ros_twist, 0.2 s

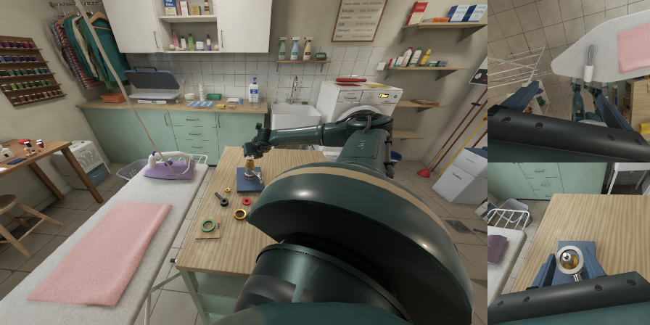R 406 -676 169, 53 -47 -71, -66 -75 1, 49. L 436 322 427, 0 0 -100, 0 -100 0, 110. Base. Head -58 33. Camera 76 -76 567, 44 -71 -55, -85 -53 0

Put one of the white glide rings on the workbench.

right_twist: {linear: {x: 0.005, y: 0.002, z: 0.187}, angular: {x: 0.00, y: 0.00, z: 0.00}}
right_gripper: {position: 0.041}
left_twist: {linear: {x: 0.000, y: 0.000, z: 0.000}, angular: {x: 0.00, y: 0.00, z: 0.00}}
left_gripper: {position: 0.110}
cmd_vel: {linear: {x: 0.000, y: 0.000}, angular: {z: 0.00}}
head: {pan: 0.00, tilt: 0.00}
